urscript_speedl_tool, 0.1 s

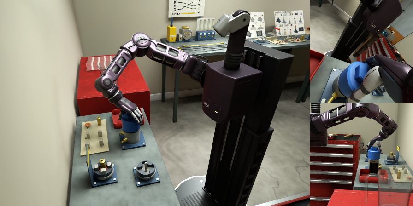R -109 575 787, 0 100 0, 99 0 -17, 81, tips 12 -10 103, 18 89 104, 3 88 105, -11 87 101, -24 86 87. Base. Camera 703, 0 53 85, 100 0 0

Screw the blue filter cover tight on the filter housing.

speedl(in_tool([0.001, 0.001, -0.006, 0.00, 0.01, 0.70]), a=5)
rq_move(31)
set_thumb([-0.001, 0.018, 0.007])
set_index([0.000, 0.000, 0.000])
set_middle([0.000, 0.019, 0.000])
set_ring([0.000, 0.000, 0.000])
set_little([0.000, 0.000, 0.000])
set_base([0.000, 0.000, 0.00])
